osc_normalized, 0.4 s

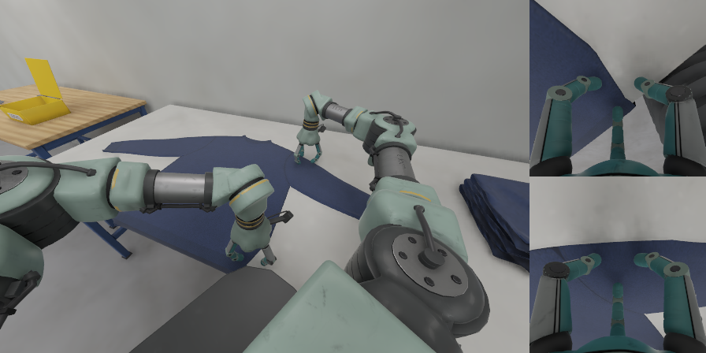R 464 -615 28, 0 0 -100, -85 53 0, 54, tips 0 -36 147, 31 17 146, -30 18 147. L 275 -179 28, -1 0 -100, -99 -15 1, 54, tips 0 35 147, 30 -17 147, -30 -18 146. Base. Head -41 41. Camera 89 -59 490, 57 -49 -66, -65 -76 0

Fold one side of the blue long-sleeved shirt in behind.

[-0.003, 0.001, -0.070, 0.000, 0.000, 0.000, 0.23, 0.000, 0.000, 0.000, 0.000, 0.000, 0.000, 0.000, 0.000, 0.000, 0.004, -0.004, -0.088, 0.000, 0.000, 0.000, 0.23, 0.000, 0.000, 0.000, 0.000, 0.000, 0.000, 0.000, 0.000, 0.000, 0.000, 0.000, 0.000, 0.000, 0.000]
